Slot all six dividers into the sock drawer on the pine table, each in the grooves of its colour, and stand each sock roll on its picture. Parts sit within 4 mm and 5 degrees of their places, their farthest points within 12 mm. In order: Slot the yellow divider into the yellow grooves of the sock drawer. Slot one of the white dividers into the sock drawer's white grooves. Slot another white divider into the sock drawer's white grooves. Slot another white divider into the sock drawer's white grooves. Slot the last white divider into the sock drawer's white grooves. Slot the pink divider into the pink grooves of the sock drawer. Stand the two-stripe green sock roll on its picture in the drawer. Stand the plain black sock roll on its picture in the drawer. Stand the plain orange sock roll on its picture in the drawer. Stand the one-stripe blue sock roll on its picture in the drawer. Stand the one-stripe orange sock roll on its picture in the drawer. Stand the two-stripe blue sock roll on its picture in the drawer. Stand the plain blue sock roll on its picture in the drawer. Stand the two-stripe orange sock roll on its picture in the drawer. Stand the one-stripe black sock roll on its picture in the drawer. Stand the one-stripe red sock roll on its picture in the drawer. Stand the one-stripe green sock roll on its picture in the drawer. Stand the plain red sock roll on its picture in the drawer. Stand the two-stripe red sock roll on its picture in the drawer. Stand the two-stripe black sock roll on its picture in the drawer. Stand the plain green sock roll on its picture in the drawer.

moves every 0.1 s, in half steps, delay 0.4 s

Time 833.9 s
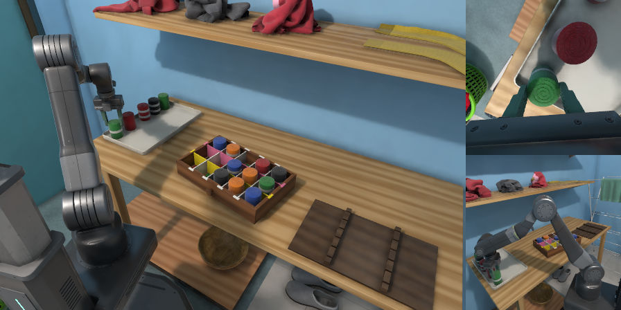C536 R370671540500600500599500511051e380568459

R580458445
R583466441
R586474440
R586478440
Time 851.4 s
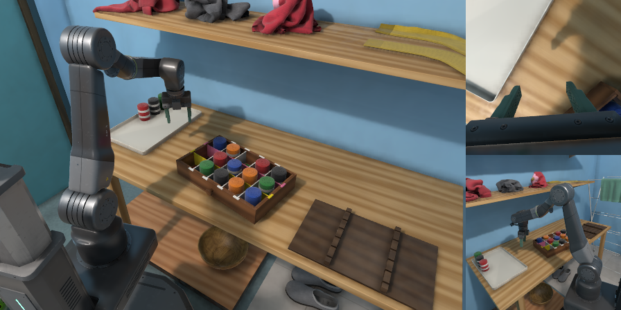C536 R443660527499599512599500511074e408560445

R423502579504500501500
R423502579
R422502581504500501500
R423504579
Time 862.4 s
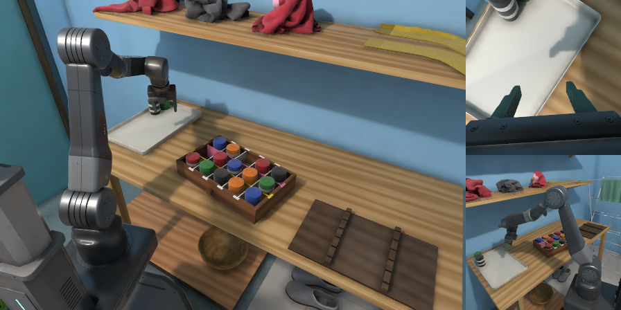C536 R425659550496595532599500511074e403562452

R450504593508500502500
R453506590506500501500
R458512577
R468514560504500501500
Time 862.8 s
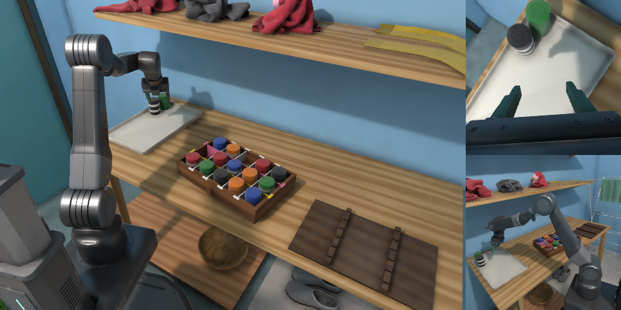C536 R413659574496592538599500511074e398573468

R479516538
R490514518
R497510505
hold
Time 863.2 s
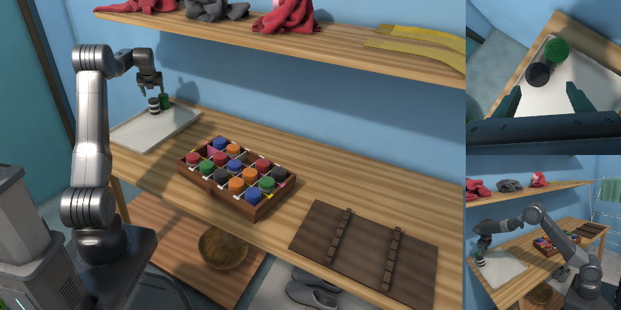C536 R403661592495591541599500511074e394584481

R500500498
hold
hold
hold
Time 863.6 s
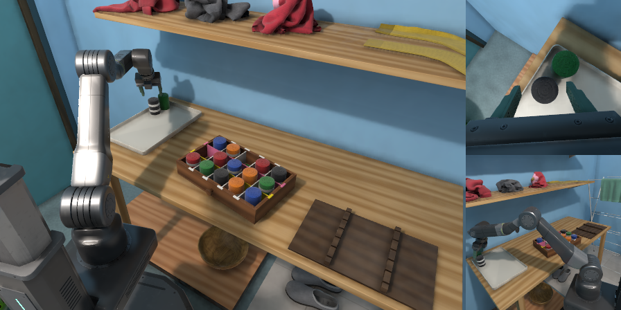C536 R401663596495591542599500511074e393586483

hold
R501500496
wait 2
R500500498
hold
R500508498
R502526498
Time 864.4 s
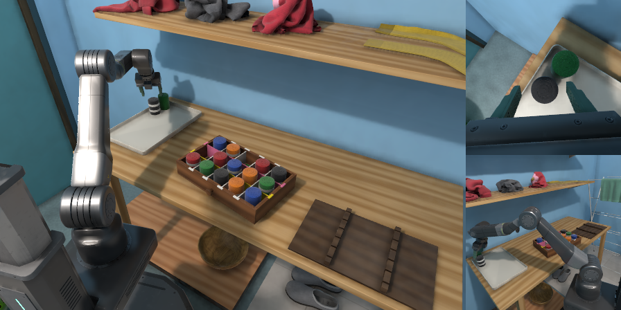C536 R401663596495591542599500511074e393586483

R502538498
R500540498
R500530498
R500514498
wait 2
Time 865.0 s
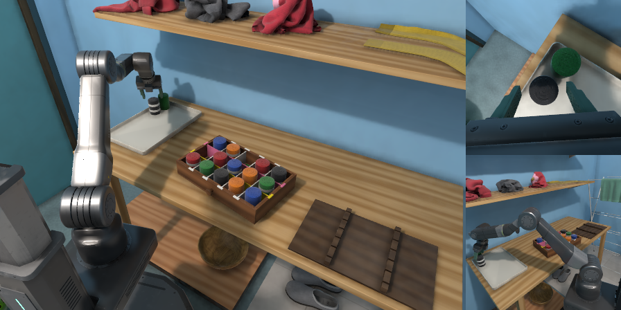C536 R402668596495591542599500511074e393587484

R500500498500500500462
hold
hold
hold
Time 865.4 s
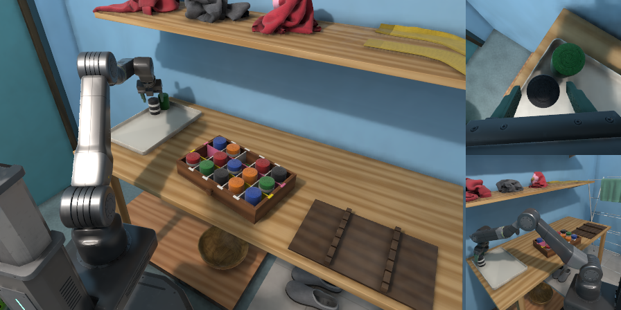C536 R402672596495591542599500511074e393588485

hold
hold
hold
hold
R500486498
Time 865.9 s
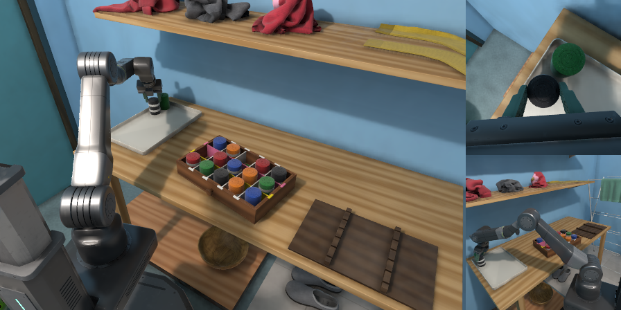C536 R402672596495591542599500511051e393588485

R500468498
R498442498
R500422498
R507414489
R518420473
R536438449
R551458428
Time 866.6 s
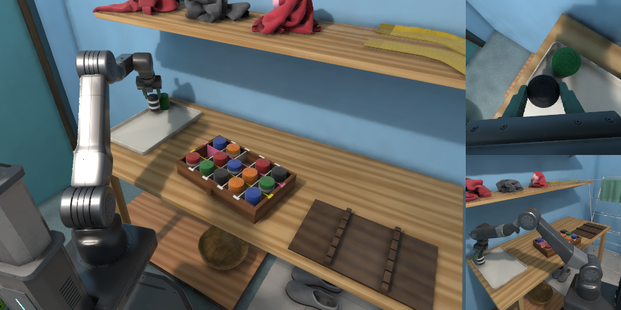C536 R401662596495591542599500511051e393585482

R558476417
R561486413
R561496411
R561500411
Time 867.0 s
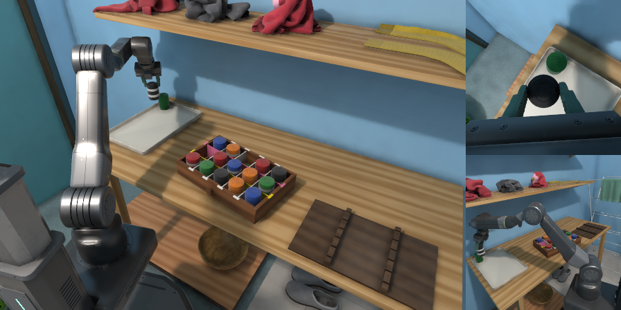C536 R406648590495591542599500511051e395578475

R561500411
R561500411
R563500412
R563502412
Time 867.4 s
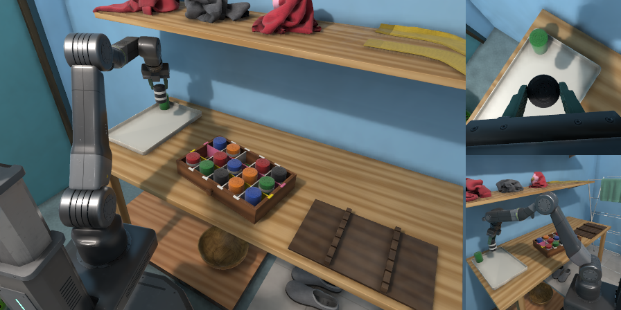C536 R420645570495590542599500511051e402565457

R561502413
R561502413
R561500411
R561500411
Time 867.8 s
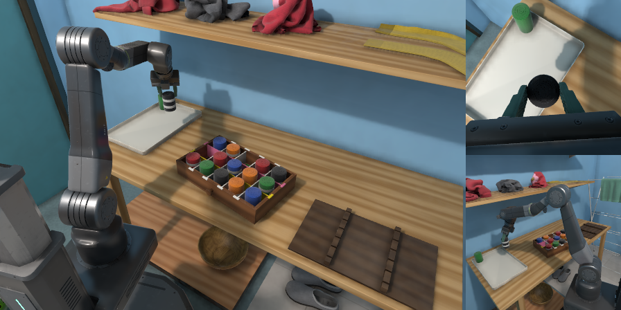C536 R434644550495590542599500511051e406559443

R561502413
R563502414
R563502414
R561502413
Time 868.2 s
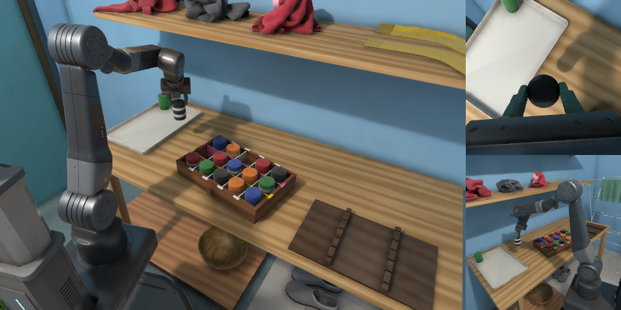C536 R447644531495590542599501511051e408555431

R561504413
R558510417
R549514429
R540516443
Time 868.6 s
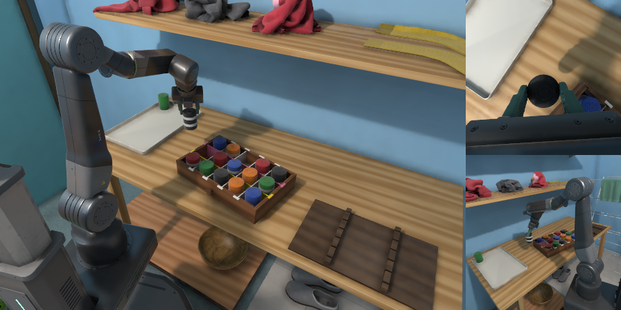C536 R459644515495590542599501511051e409553424

R525518465
R512518482
R504512493
hold
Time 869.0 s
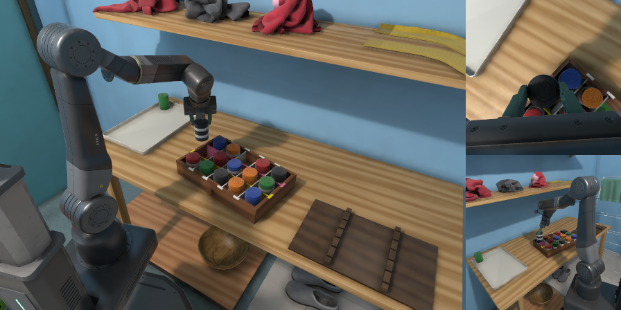C536 R472646496495590542599500511051e411552418

hold
hold
hold
hold
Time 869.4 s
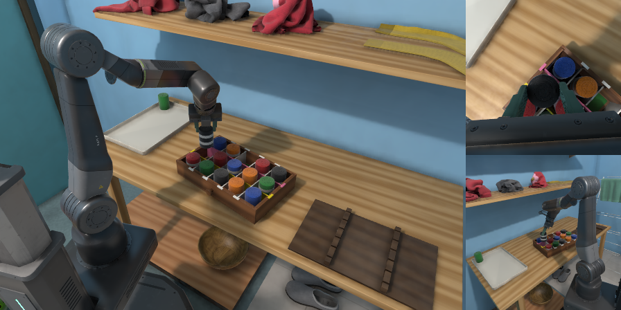C536 R475649492495591542599500511051e412553418

R500502502
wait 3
R498518498
R498540498
R500562498
